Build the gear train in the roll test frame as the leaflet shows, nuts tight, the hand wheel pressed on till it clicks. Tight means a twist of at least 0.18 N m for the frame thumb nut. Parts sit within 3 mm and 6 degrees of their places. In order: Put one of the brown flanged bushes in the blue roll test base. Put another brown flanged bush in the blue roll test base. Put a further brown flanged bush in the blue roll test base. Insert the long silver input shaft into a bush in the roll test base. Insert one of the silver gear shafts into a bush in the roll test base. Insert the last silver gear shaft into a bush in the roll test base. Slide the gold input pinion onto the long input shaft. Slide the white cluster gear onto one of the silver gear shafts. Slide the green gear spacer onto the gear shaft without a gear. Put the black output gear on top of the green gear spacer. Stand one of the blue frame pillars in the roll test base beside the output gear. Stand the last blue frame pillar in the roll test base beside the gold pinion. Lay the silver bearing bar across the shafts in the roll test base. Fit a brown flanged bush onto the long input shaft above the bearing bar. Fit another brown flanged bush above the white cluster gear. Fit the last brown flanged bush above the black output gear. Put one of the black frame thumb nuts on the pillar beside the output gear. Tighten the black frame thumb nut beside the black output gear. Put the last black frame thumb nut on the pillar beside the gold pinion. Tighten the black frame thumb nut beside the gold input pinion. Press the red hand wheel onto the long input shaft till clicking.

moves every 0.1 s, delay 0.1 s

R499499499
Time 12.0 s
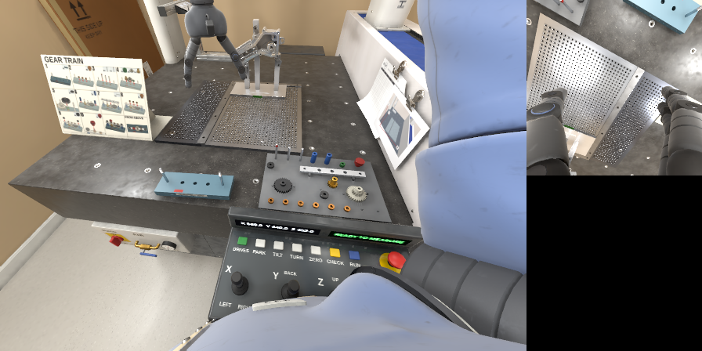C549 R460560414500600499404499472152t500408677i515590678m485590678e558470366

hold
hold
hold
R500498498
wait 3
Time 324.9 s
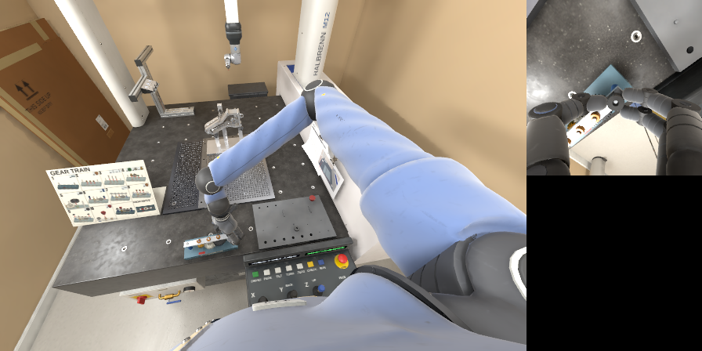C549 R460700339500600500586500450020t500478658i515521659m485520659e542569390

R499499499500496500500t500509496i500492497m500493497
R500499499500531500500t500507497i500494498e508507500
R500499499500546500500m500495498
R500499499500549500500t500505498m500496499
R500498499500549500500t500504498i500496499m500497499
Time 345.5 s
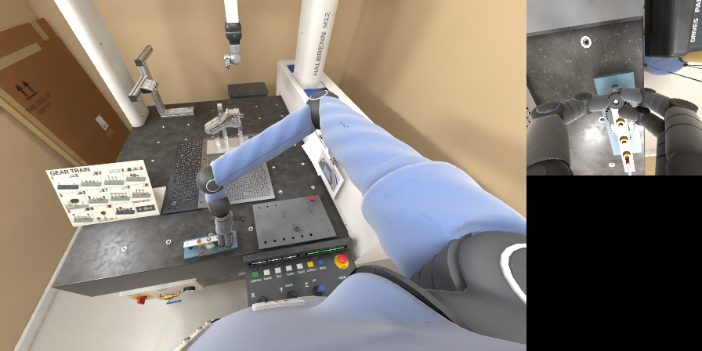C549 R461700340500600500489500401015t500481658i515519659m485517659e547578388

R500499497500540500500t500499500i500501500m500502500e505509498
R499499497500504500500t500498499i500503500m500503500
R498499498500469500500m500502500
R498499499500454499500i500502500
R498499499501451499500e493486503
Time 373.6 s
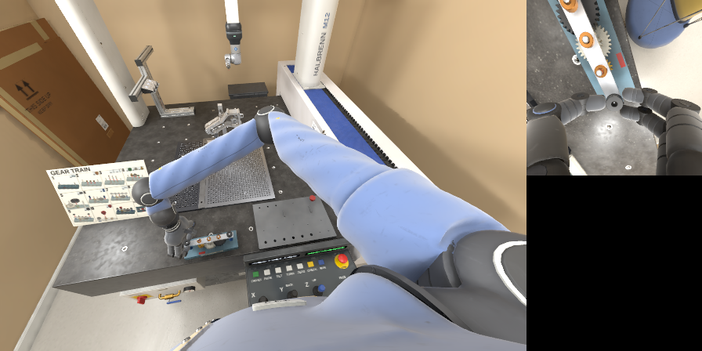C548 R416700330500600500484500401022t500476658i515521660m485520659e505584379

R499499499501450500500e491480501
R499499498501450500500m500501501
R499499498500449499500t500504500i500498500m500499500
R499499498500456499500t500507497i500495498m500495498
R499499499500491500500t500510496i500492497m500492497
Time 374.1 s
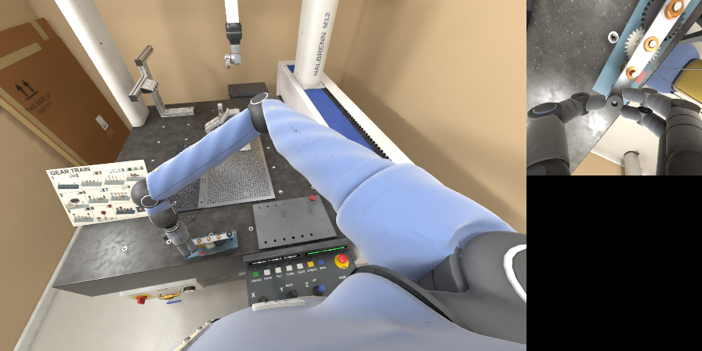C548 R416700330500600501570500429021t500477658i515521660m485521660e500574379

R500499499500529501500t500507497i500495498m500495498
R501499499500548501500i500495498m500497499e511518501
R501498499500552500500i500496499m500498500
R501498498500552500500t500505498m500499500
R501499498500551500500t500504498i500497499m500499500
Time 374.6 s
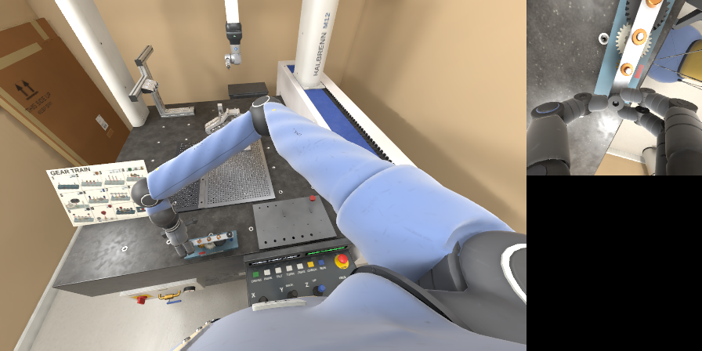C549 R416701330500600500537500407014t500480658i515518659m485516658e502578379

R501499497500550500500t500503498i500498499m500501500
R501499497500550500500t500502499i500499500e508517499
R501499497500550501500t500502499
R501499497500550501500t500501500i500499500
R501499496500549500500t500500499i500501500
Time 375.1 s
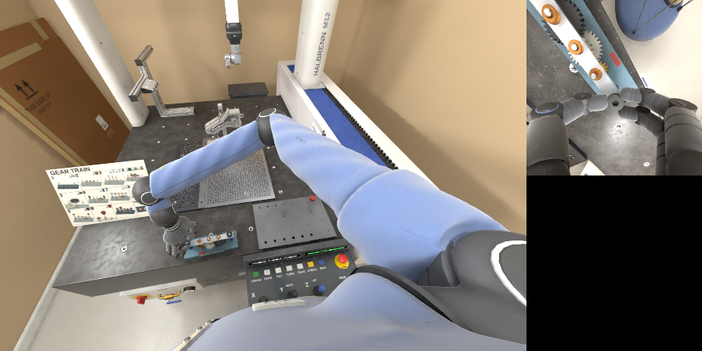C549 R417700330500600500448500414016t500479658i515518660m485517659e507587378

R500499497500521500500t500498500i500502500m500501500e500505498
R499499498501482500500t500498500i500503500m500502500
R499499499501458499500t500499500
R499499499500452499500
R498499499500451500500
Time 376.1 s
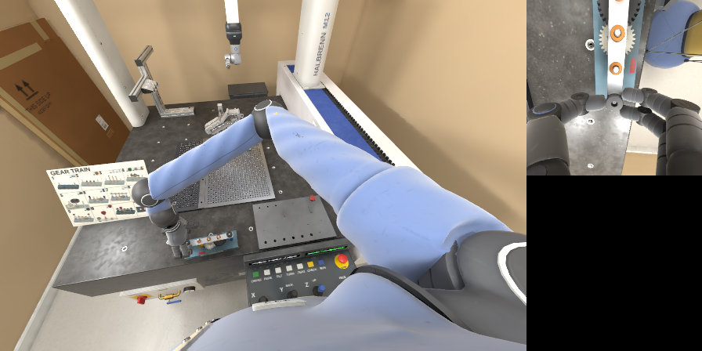C548 R416701330500600501528501404022t500476658i515521660m485520659e503579379

R499499498500449500500t500505499i500497499m500498500
R499499498500458500500t500501500i500499500m500500501
R500499499500479500500t500503499i500498499m500498499
Rt500506497i500496498m500496498
R500499499500500500500
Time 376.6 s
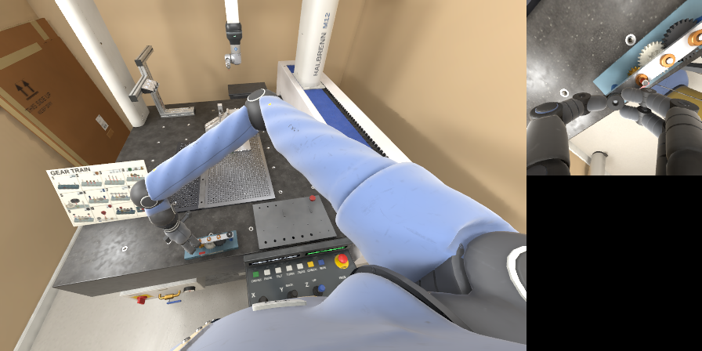C548 R416701330500600500586500449019t500479658i515520660m485519660e499572379

Rt500506498i500496499m500496499
R500499499500510500500i500496499e501502500
R500499499500529500500
R501499499500545500500t500504498i500497499m500498499
R501499499500551501500t500503499i500498500m500499500
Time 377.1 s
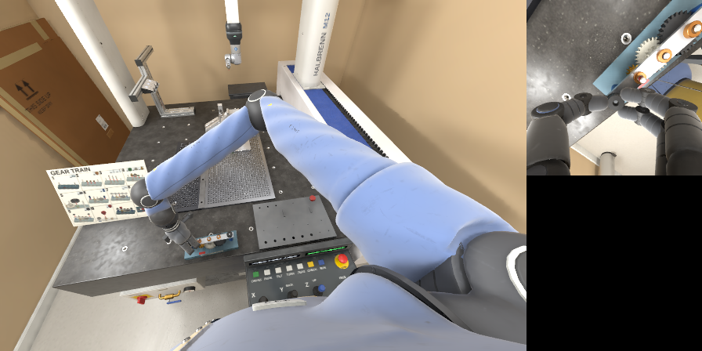C548 R416701330500600500575500434015t500480658i515518659m485516659e500573379

R501499498500551501500t500502499e510519500
R501499498500550500500t500502499i500499500m500500501
R501499498500550500500t500501499m500501500
R501499498500549500500
R501499497500549500500i500500499
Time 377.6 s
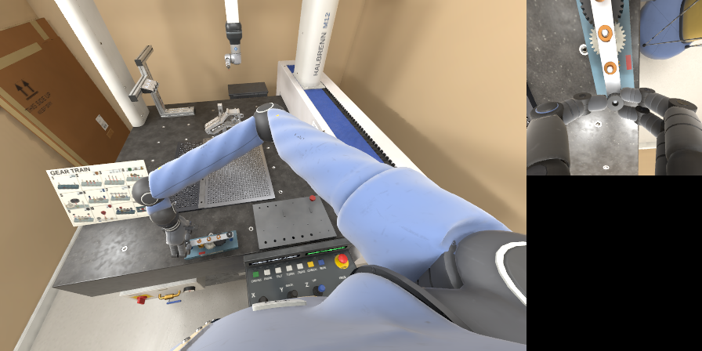C549 R416700330500600500492500400016t500479658i515518660m485517660e505583379

R500499497500549500500t500501500i500501500e506515498
R500499497500549500500i500500501m500499500
R500499497500540500500t500499500i500501500m500501500
R499499497501505500500t500498500i500503500m500502500
R499500498501470500500t500498500m500503500
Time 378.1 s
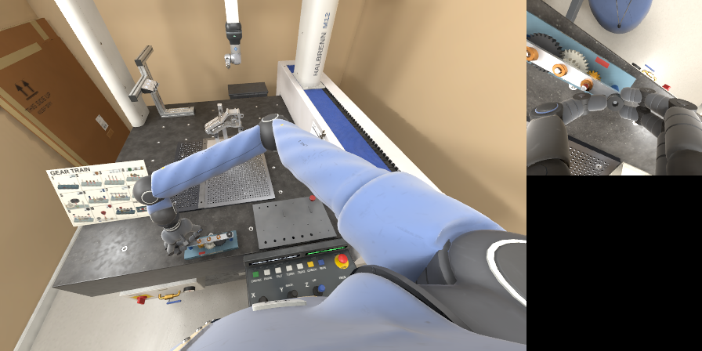C548 R417700330500600500420500441018t500478659i515518660m485518660e508591378

R498499499501454500500m500502500e495484503
R498499499500451499500t500499499
R499499500500451499500m500501500
R498499499500451500500
R499498499500451500500
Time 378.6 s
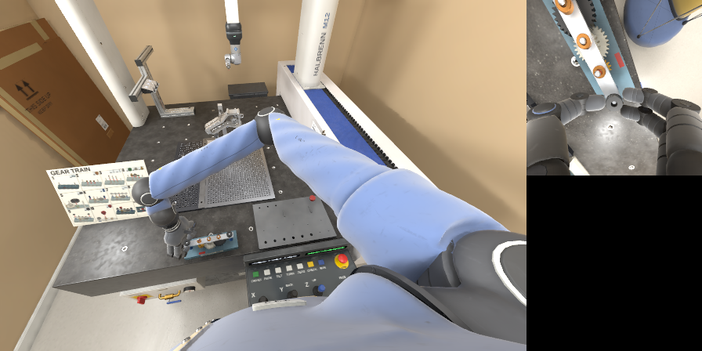C548 R416701330500600500481500402023t500476658i515521660m485521660e505585379

R499499498500451500500t500501500e492482501
R499499499501452500500t500504500i500497500m500497500
R499499498501451500500t500502500i500499500m500499500
R499499498500451500500t500505499i500496499m500496499
R499499498500479500500t500508496i500494497m500494497
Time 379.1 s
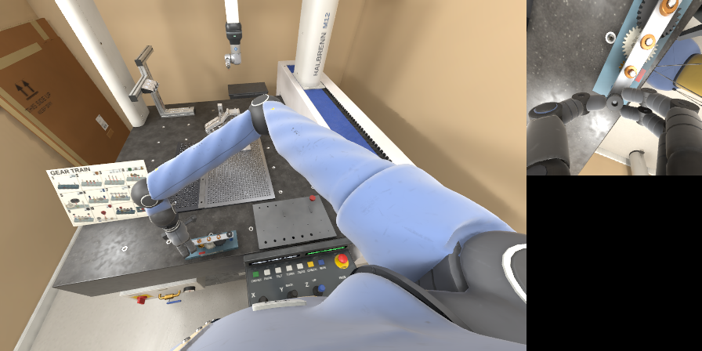C548 R416700330500600501566501425020t500478658i515520660m485520660e501575379

R500499499500519500500e503506500
R500499499500544500500t500507497i500494498m500495499
R501498499500551500500m500498500
R501498499500551500500t500505498i500495499
R501499498500550500500i500496499m500499500
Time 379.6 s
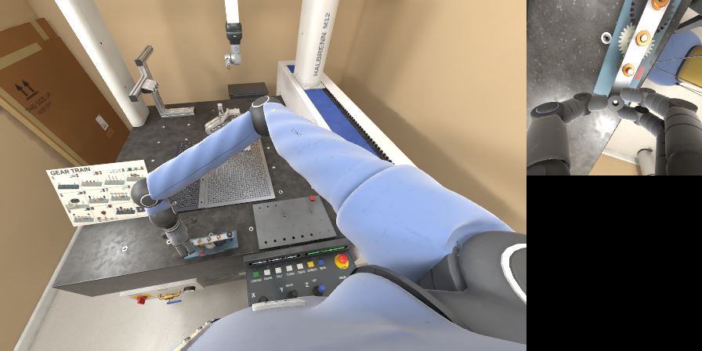C549 R416701330500600500542500409015t500480658i515518659m485515658e503578379

R501499498500550501500t500503498i500498499m500501500e509518499
R501499498500550501500t500502499
R501499497500550500500i500499499m500502500
R501499497500550500500t500501500i500499500m500500501
R500499496500550500500t500501500i500500501m500499500e505515497
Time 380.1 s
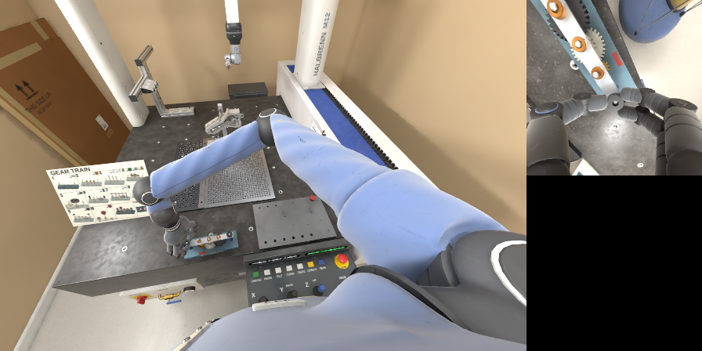C549 R417700330500600500455500411016t500479658i515518660m485517659e507587378

R500499497500535500500t500499500i500502500m500501500
R499499498500497500500t500498499i500503500m500502499
R499500499501466500500t500498499
R499499499501453500500i500502500
R499499499500451499500
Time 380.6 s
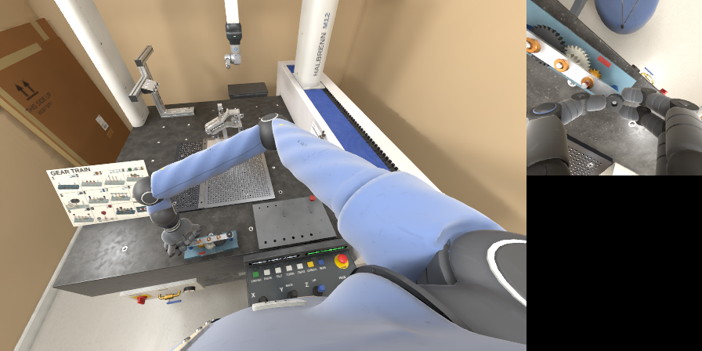C548 R417701330500600500436500423021t500476658i515520660m485519659e507590378

R499499500500451499500e494482503
R498499499501452500500m500502501
R498498499501452500500
R499499498500451500500m500502501
R499499499500451499500t500505501i500497500m500498501
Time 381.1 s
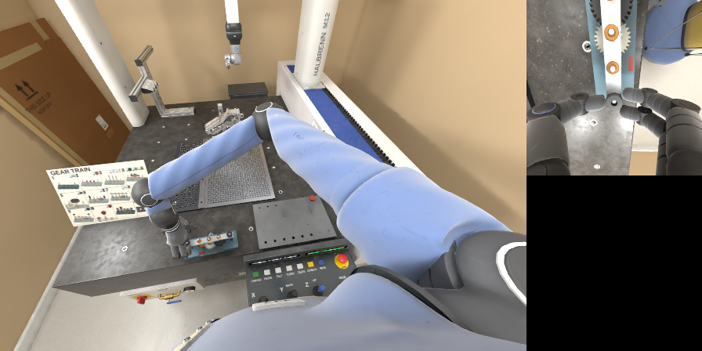C548 R416700330500600501520501402023t500476658i515521660m485520659e503581379

R499499498500450499500t500504499i500498499m500498500e492480501
R499499499500454500500t500507497i500495498m500495498
R499499498500487500500t500509495i500493497m500494497
R500499499500526500500t500505497i500496498m500497498
R501499499500547501500t500505498i500496498m500497499
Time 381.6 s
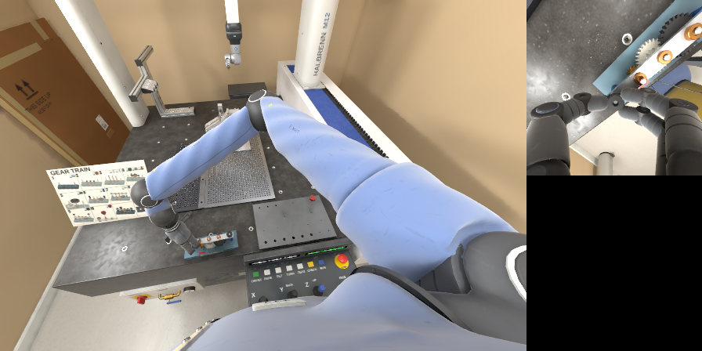C548 R416700330500600500579500439015t500480657i515518659m485517659e500573379

R501499499500551501500i500497499m500498500e510519500
R501499498500550500500t500504498
R501498498500549500500t500503499i500498500m500499500
R501499498500550500500
R501499497500550500500t500502499i500499500m500501500
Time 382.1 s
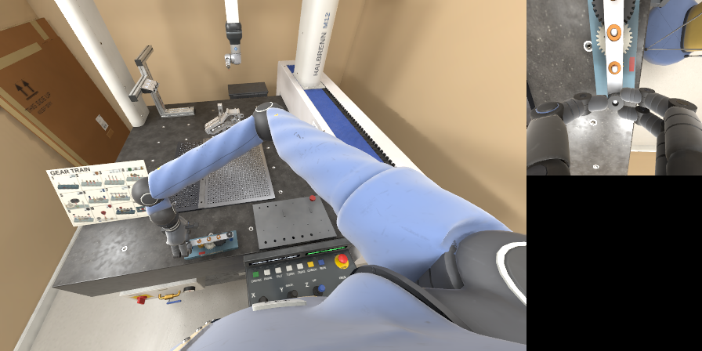C549 R416700330500600500504500400015t500480658i515518659m485517659e505583379

R501499497500550500500e506515498
R500499497500550500500t500501500i500500499
R500499497500549500500t500500499i500501500
Rt500498500i500502500m500501500
R500499498501489500500t500497499i500504500m500503500
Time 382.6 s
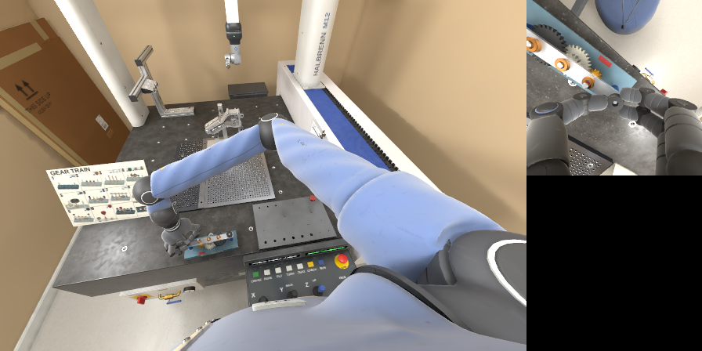C549 R417700330500600500424500436017t500479659i515518659m485518659e508591378

R499500498501462500500t500498500i500503500
R499500499501452500500
R498499500500451500500e494482503
R498498500500451499500t500501500
R498499499500452499500
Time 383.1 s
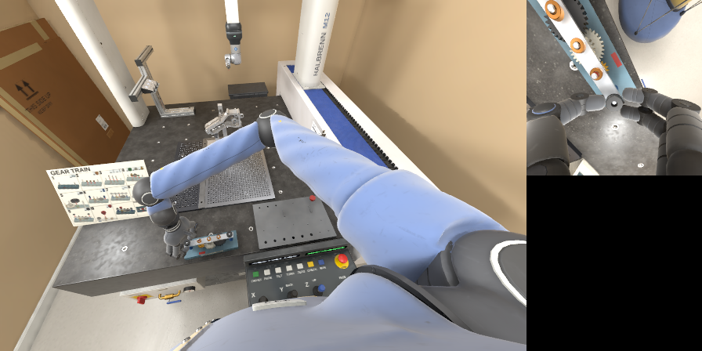C548 R417701330500600500471500404023t500476658i515521659m485521659e506586379

R499499498500452500500m500501500
R499499499500452500500
R499499499501451500500t500501500
R499499498500450500500t500504498i500498499m500497499e493481501
R499499498500458500500t500504501i500497501m500497501
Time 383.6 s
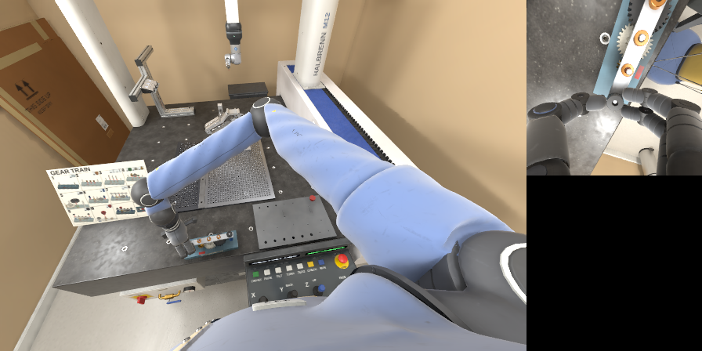C548 R416700330500600500557500418022t500477658i515521659m485522659e502577379

R499499499500495500500t500503499i500498500m500498500
R500499499500532500500t500506497i500496498m500496498
R501499499500548500500t500507496i500495497m500496497
R501499499500550500500t500507496i500494497m500495498e509518500
R501499498500550500500t500507497i500495498
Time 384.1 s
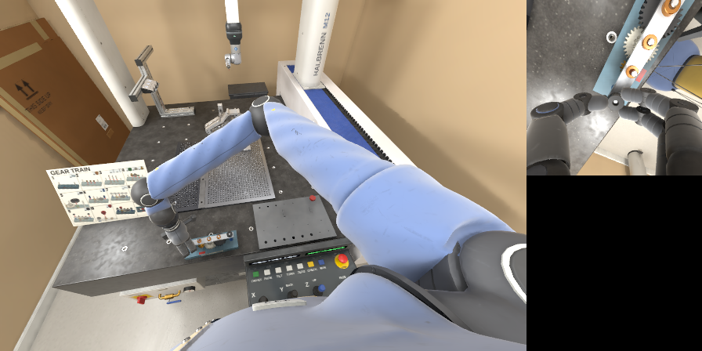C548 R416700330500600500552500415015t500480658i515519659m485517658e503578379

R501498498500549500500t500506498i500495499m500498500
R501498497500549500500t500505498i500497499m500500501
R501499497501549501500t500504498e507516498
R501499497501549500500t500503499i500498499
R501499496500548500500t500501500i500499500
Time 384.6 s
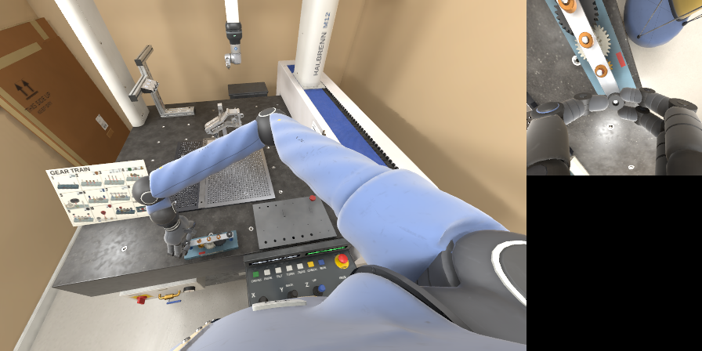C549 R416700330500600500465500406015t500480658i515518659m485517659e506587378

R500499496500546500500t500499500i500501500m500500499e505512498
R500499496t500498499i500502500m500502499e497487503
R500500497500492500500t500498499i500503500m500503500e492476504
R499499498500467500500m500502500
R499499499500457500500m500501500
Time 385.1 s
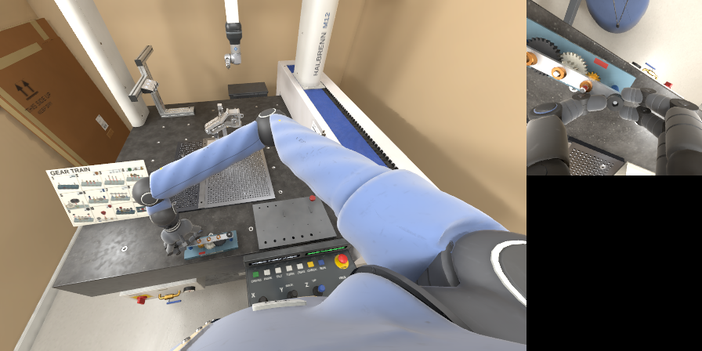C549 R417701330500600500424500435020t500477658i515520660m485519658e506586378

R499499500501453500500
R498499500501451500500
R498499499500452499500e491480501
R498499499500451499500
R498498499500450500500
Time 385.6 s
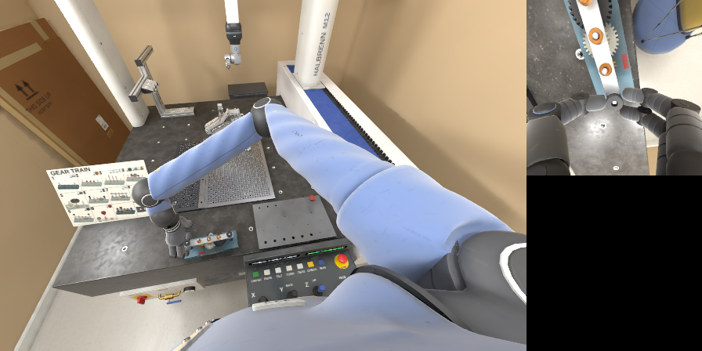C548 R416701330500600500499500400022t500477658i515521660m485520659e502577379

R499499498500449500500t500504500i500497500m500498501
R500499499500449500500t500503500i500499500m500500501e491480499
R500499499500451500500t500506498i500496499m500497500
R499498498500466500500t500507497i500496498m500496498
hold
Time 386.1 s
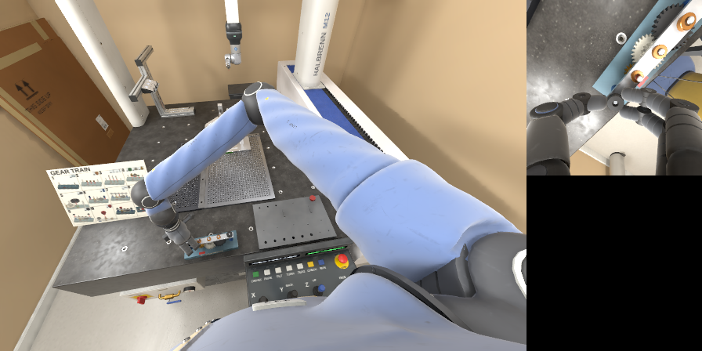C548 R416700330500600500580500439018t500479658i515519660m485519659e497566379

R500499498500498500500t500506498i500496499m500496499
Rt500505498m500497499
R500499498500502500500t500504498i500497499
R500499498500517500500t500503498i500498499m500499499
R500499499500537500500t500503499i500499500m500499500e509516502
